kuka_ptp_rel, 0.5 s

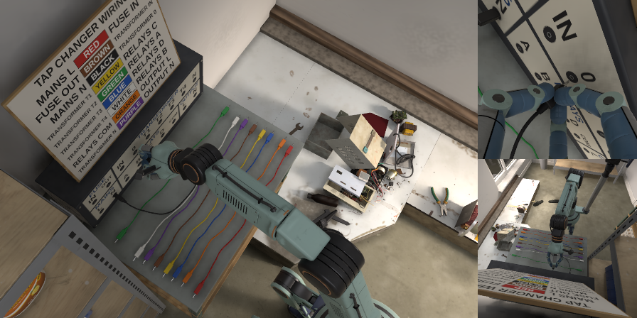R joints 8 10 80 17 34 39, 690 -49 146, 70 4 -71, 41 -84 35, 4, tips 0 -12 145, 4 3 142, -11 8 146. Torso joints 20. Base. Camera 298 244 1246, 16 -36 -92, -84 -54 7

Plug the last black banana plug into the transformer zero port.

PTP_REL {A1 -0.17, A2 1.64, A3 -2.45, A4 -0.62, A5 0.79, A6 0.74}
GRIP(0.0)
SET_thumb({thumb_x 0.0, thumb_y 1.7, thumb_z -0.9})
SET_index({index_x -2.0, index_y -1.1, index_z -0.9})
SET_middle({middle_x 1.9, middle_y -2.2, middle_z -1.5})
